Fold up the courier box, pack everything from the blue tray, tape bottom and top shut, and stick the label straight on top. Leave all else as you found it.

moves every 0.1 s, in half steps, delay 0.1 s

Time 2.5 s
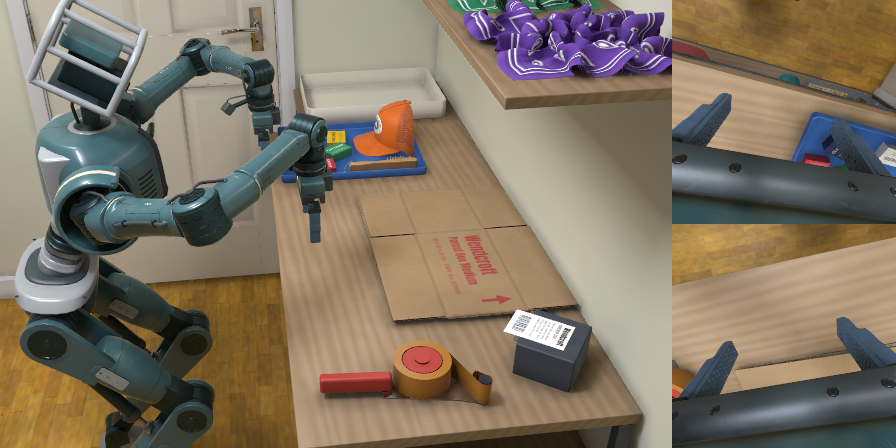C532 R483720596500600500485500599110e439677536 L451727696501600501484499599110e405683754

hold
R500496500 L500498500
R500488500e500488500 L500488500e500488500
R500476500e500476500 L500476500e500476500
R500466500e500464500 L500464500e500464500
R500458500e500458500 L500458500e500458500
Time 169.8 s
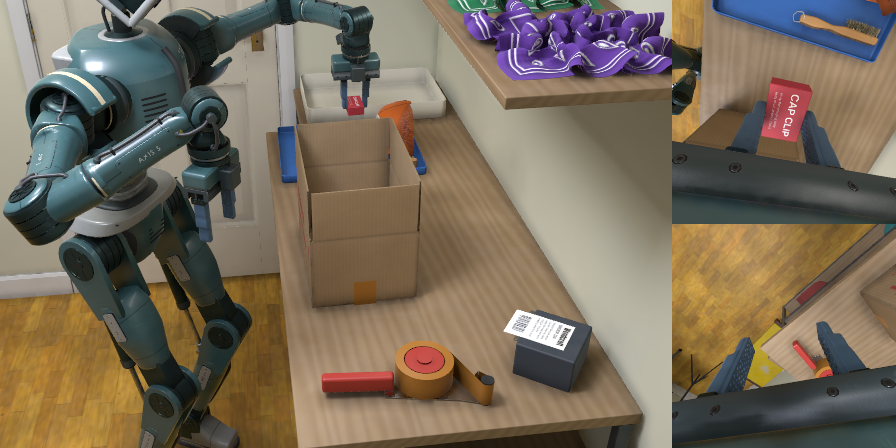C532 R446681531500600500538500592070e381657509 L509691693499600510599500514039e467647748

L514444406510500502500
L508468390508500502500e558458403
L502488378508500502500e550452393
L500498372508502500500e542450383
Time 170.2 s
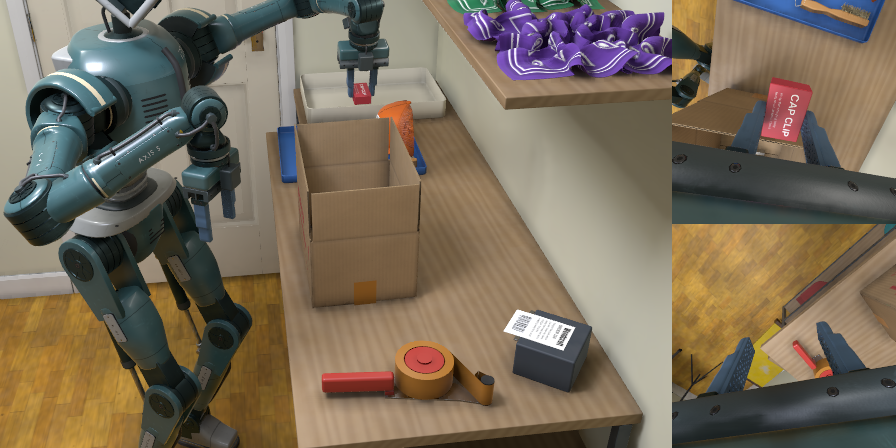C532 R446681532500600500538500592070e382657509 L512678671497598518599501515039e483635724

L500508372506502500500e534460377
L502516376504500500500e526476378
L504534382498500500500
L506552384492500500500
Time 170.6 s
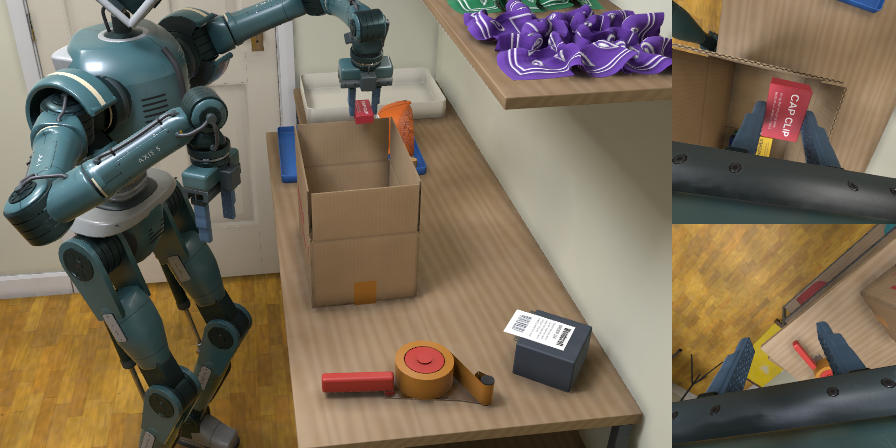C532 R446681531500600500538500592070e381657509 L512679648497597523599500514039e488629705

L512570390486500498500
L514582394482500496500
L514588398480500496500
L514590400480500496500
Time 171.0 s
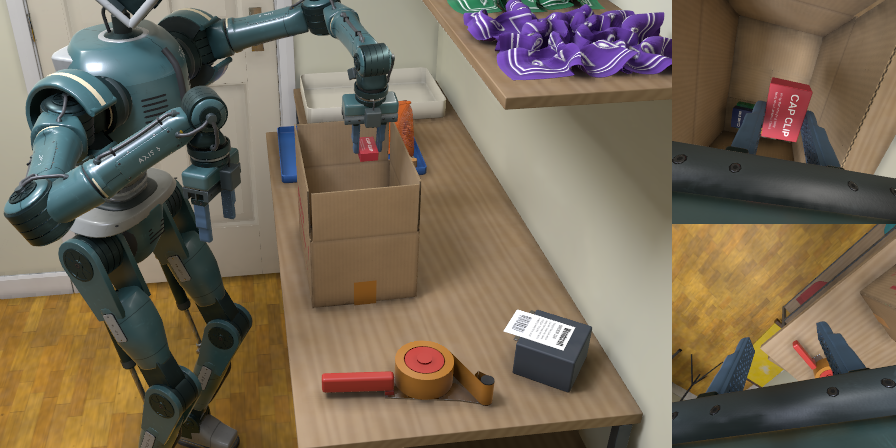C532 R446681531500600500538500592070e382657509 L515694622498599514599500515039e491639683

L516594406482500498500
L514600414482500498500
L511608436
L505618460492500498500
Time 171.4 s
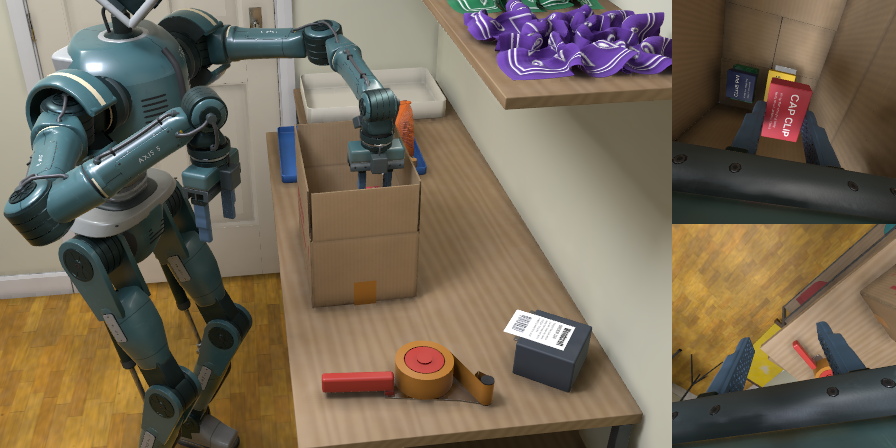C532 R446681531500600500538500592070e382657509 L518711604499600503599501515039e491649672

L504626480496500498500e487566468
L502624492e485564472
L502598500e488552478
L500566502
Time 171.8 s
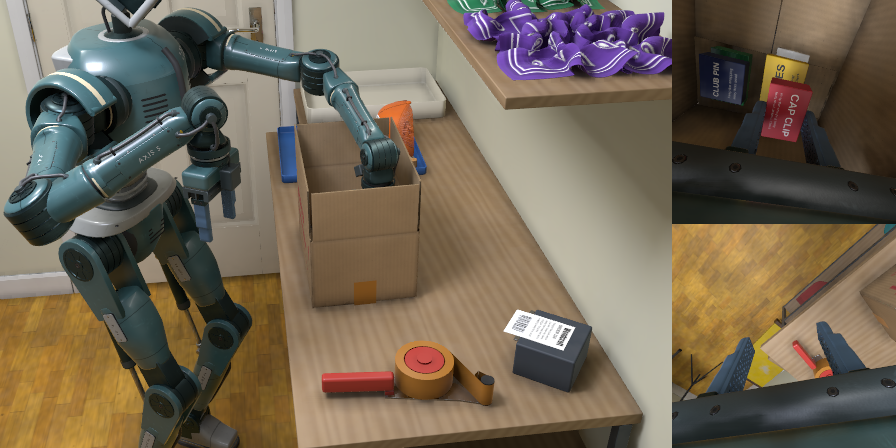C532 R446681531500600500538500592070e381657509 L519736598500600500599500515039e488663664

L500530500
hold
hold
hold
